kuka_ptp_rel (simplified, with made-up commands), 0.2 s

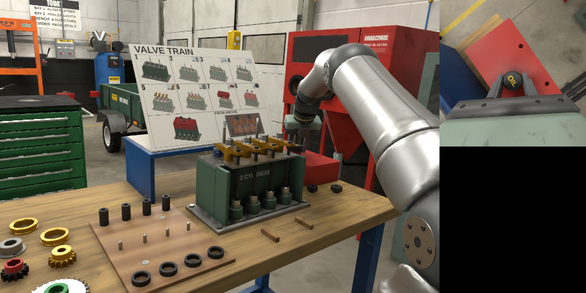R joints 32 61 -9 46 11 50 -8, 689 -459 83, 34 -22 -92, -54 -84 0, 39. Torso joints 460. Base. Camera -55 367 366, 80 -54 -26, -55 -83 4

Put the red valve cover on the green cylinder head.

PTP_REL {A1 0.20, A2 -2.09, A3 -0.07, A4 -0.03, A5 -0.19, A6 2.13, A7 -0.07}
GRIP(29.3)
